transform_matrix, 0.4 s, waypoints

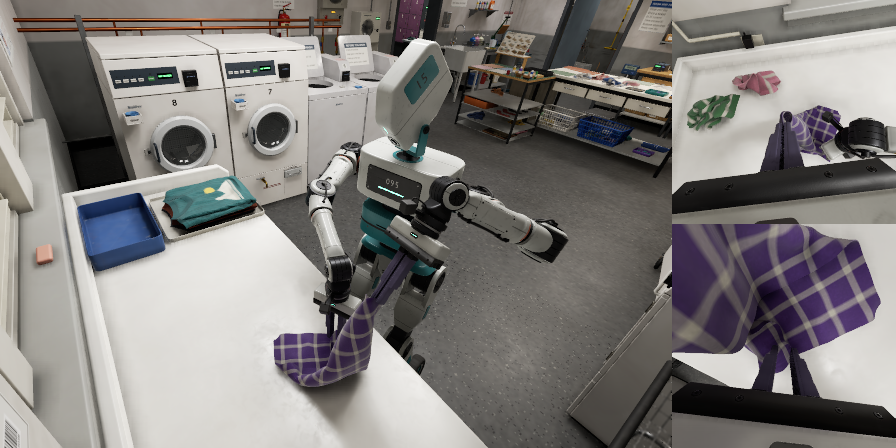R 530 96 865, 0 2 -100, 13 -99 -2, 22. L 591 247 1181, 55 -15 -82, -24 -97 1, 3. Base. Camera 1080 484 1731, -66 -50 -57, -63 77 6
right matrix: 0.991 0.134 -0.002 0.530 0.134 -0.991 0.024 0.096 0.001 -0.024 -1.000 0.865; gripper: 0.022
left matrix: 0.796 -0.244 0.555 0.591 -0.195 -0.970 -0.147 0.247 0.573 0.008 -0.819 1.181; gripper: 0.003
base: 0.000 0.000 0.000

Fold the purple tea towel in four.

right matrix: 0.990 0.140 -0.005 0.530 0.140 -0.990 0.026 0.096 -0.001 -0.026 -1.000 0.861; gripper: 0.013
left matrix: 0.796 -0.244 0.554 0.592 -0.195 -0.970 -0.147 0.247 0.573 0.009 -0.819 1.181; gripper: 0.004
